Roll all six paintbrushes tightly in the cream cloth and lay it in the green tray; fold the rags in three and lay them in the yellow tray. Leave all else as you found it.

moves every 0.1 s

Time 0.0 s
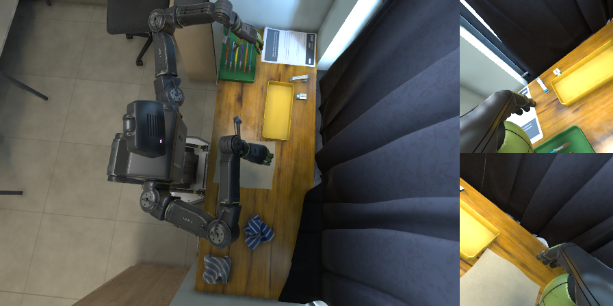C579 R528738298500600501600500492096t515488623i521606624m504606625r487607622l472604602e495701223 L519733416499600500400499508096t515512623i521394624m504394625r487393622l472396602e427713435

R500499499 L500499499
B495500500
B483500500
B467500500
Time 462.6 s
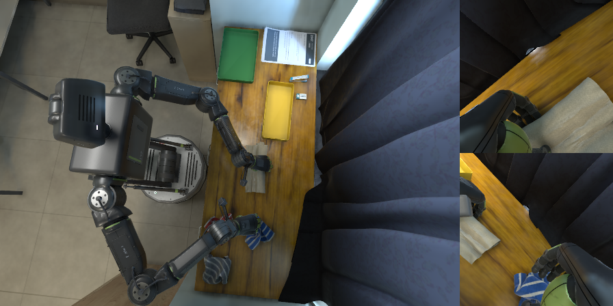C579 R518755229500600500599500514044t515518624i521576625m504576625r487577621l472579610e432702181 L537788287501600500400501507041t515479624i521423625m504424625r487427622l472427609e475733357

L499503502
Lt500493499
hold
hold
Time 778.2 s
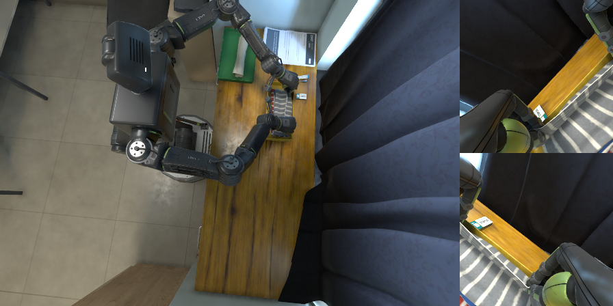C579 R569773341513598513599487505000t514542624i521549625m503552627r488547622l473549609e500699275 L574775387515599503405513529000t514457624i521448626m504451624r487454622l472451610e495701446

R488507500500500495500 L489506500500500495500
R488507500500500495500 L489505501500500495500
R489505500500500495500 L490505500499500495500
R491504500500500496500 L492503500499500496500
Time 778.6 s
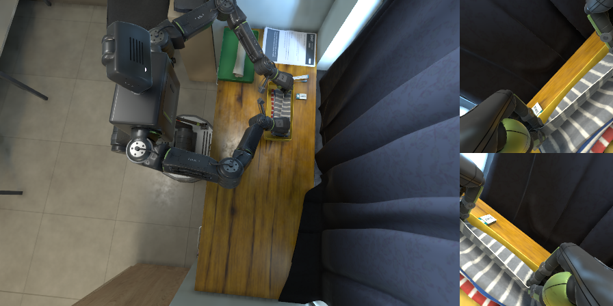C579 R565777342520597512598479506000t514542624i521549625m503552627r488547622l473549609e499702273 L570778387522598502407521529000t514457624i521448626m504451624r487454622l472451610e493706450

R493503500500500497500 L494503500500500497500
R495502499500500498500 L496501500
L497500499500500499500
R499499499
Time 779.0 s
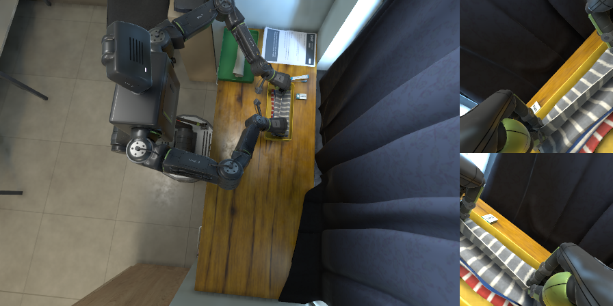C579 R563778342523597512597476506000t514542624i521549625m503552627r488547622l473549609e499704272 L568779387525597502407523529000t514457624i521448626m504451624r487454622l472451610e491708451

hold
hold
hold
R497499499500500497500 L497499500500500497500
R495499499500500495500 L495499500500500495500
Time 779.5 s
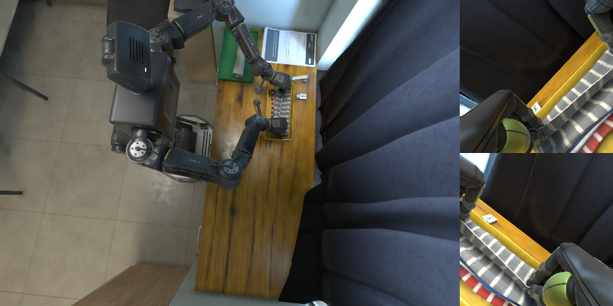C579 R563778342523597512597476506000t514542624i521549625m503552627r488547622l473549609e499704272 L568779387525597501407524529000t514457624i521448626m504451624r487454622l472451610e491708452

R493499499500500494500 L493499500500500494500
R494498500500500494500t504521491 L494497500500500494500r500499500
R495498500500500495500t503515494i499492497m501494497r500502500l500502500 L495498499500500496500t502484494i499511496m500502499r500497500l500498500
R497498499t502505498i500499499m501500498r500506500l500505500 L498498499500500497500t501496498i499503498m500497500r500493500l500494500
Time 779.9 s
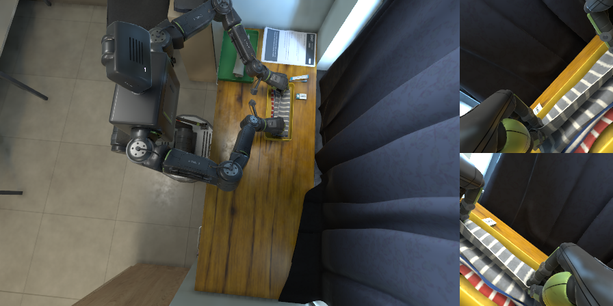C579 R561778342532594512594467506000t514542624i521550625m503552627r488548622l473549609e499706271 L566778387534594501410532529000t515457624i522448626m504451624r487453622l472450609e489711454

R498498499500500498500t501493500i500509501m500508499r500511500l500511500 L498498500500500498500t501507500i499493499m500490501r500491500l500489500
R498498500t501496500i500507500m500504498r500507500l499507500 L497498500t500506500i499496499m500493501l500493500
R497498500500500499500t503490500i500510499m500509499r500508499l500509500 L497498500500500498500t501512500i500490499m500489501r501492500l500492500
R496497499500500498500t501495500i500508499m500503500r500504500l500504500 L497497499t500507500i500494500m500494500r500493500l500494500
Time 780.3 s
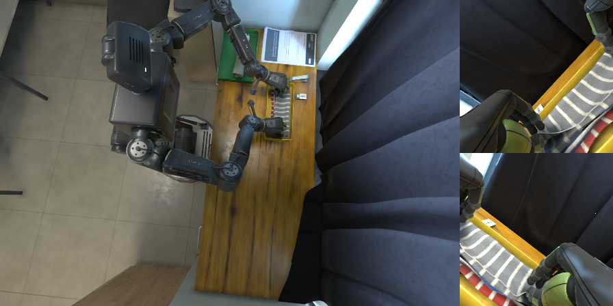C579 R561777342534593512594465506005t515536624i521555625m504558625r488557622l472559609e498707270 L566778388536593501411534529007t515464624i521442625m504442625r487443622l472441609e488712455

R493495499t500494500i500508500m500505500r500506500l501506500 L493495499500500498500t500505500i500495500m500495500r500494500l500494500
R489493500500500498500m500503500r500504500l500504500 L489492499500500498500t500502500i500498500m500498500r500496500l500496500
R488490500 L487491500
R488491500t500498500i500502500m500502500r500502500l500503500 L488491500t500502500i500498500m500499500r500498500l500498500e496495505
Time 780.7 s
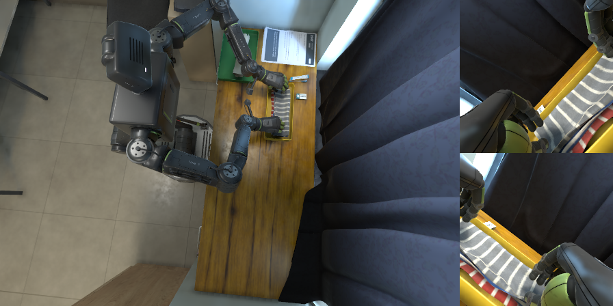C579 R557775342536592512593463506017t515531624i521563625m504563625r488563621l472565609e498706269 L562776388538592501411536529017t515469624i521437625m504437625r488437622l472434609e486712457

R489491499500500501500l500502500 L489490501m500499500e497492504
R490490499t500498500i500502500m500502500r500503500l500502500 L491490501500500502500t500502500i500498500m500498500r500498500l500498500
R492488497500500503500r500502500 L492489502500500503500
R493488497500500505500t500498500i500502500m500503500r500503500l500502500 L493487503500500504500t500503500i500498500m500498500r500497500l500498500
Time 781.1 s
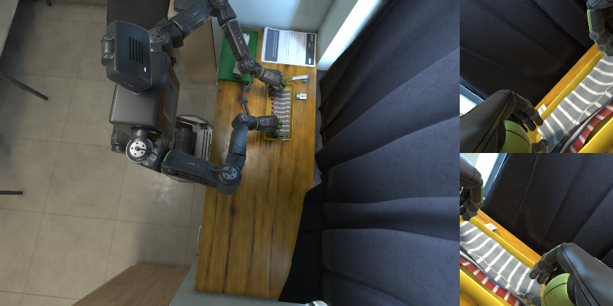C579 R553771342534593511594465506021t515529624i521565625m504565625r488566621l472567609e498702267 L558772388536593501411535528021t515471624i521435625m504435625r487435622l472432609e484709459

R494487496500500505500t500498500 L494487503501500505500t500502500r500498500
R493487496500500505500t500497500i500503500m500502500r500502500l500503500 L494487503501500505500t500503500i500498500m500498500r500497500l500498500
R493487496501500504500 L494487503501500505500m500498500l500498500
R493487496501499504500t500497500i500503500m500502500r500502500l500503500 L494487504500500505500t500502500i500498500m500497500r500498500l500497500
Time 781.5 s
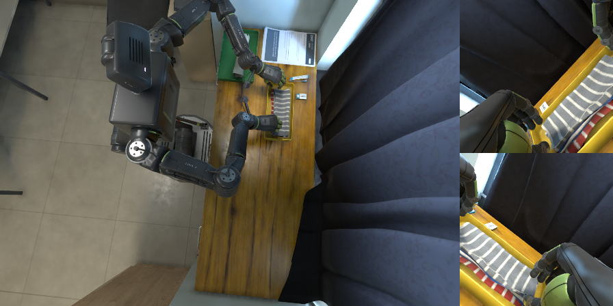C579 R551766341528595512596472505027t515526624i521568625m504567625r488568621l472570609e497697265 L556767390529596502408528529026t515474624i521433625m504433625r487431622l472430609e482704461

R494487496500500505500 L494487503500500505500
R494487496500500505500t500498500i500502500m500503500r500503500l500502500e497483497 L493487503501500505500t500502500i500497500m500498500r500498500l500498500
R493487496500500505500r500502500e497485497 L494487503501500504500t500502500
R493488496500500505500t500498500i500502500m500502500r500502500l500502500e497488497 L494488503500500504500t500503500i500498500m500498500r500498500l500498500
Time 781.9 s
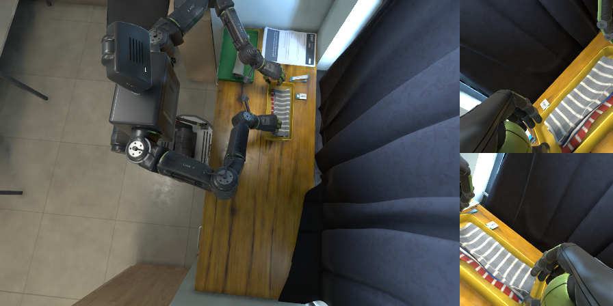C579 R548761339520597512598479506031t515524624i521570625m504570625r488571621l472573609e495691263 L553762392523597502407521529031t515476624i521430625m504430625r487429622l472428609e481700462

R494489496500500504500 L494489502500500504500t500502500
R495491497501500503500m500501500r500501500 L495491502500500504500i500499500r500499500
R496493498501500503500 L496492501500500503500m500499500r500499500
R497495498 L498494501
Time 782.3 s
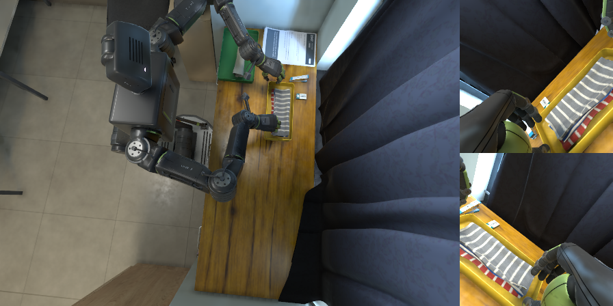C579 R546757338515598513599484505034t514522624i521572625m504572625r488572622l472574609e494688261 L551758393517598502406516529034t515478624i521429625m504428625r487428622l472426609e479697463

L498497500
R499498499
L499498499
hold
